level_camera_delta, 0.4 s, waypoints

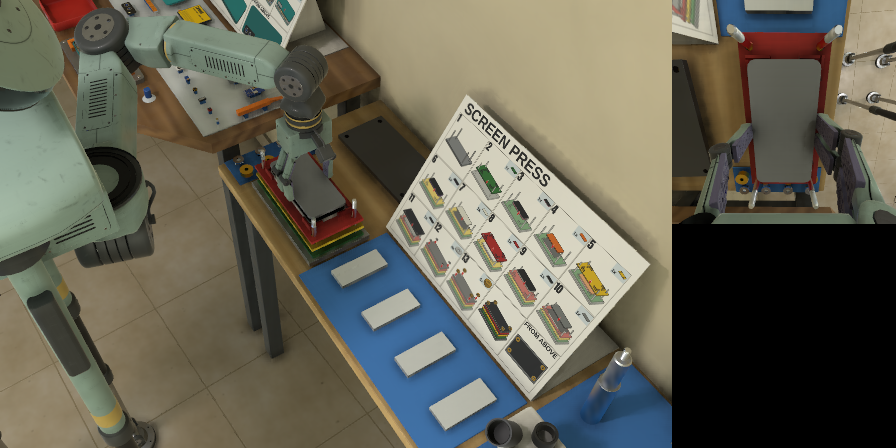R -61 1011 949, 0 100 0, -86 0 -51, 76. Camera 1099, -1 77 64, 100 1 0

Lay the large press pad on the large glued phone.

R500512499500500500513
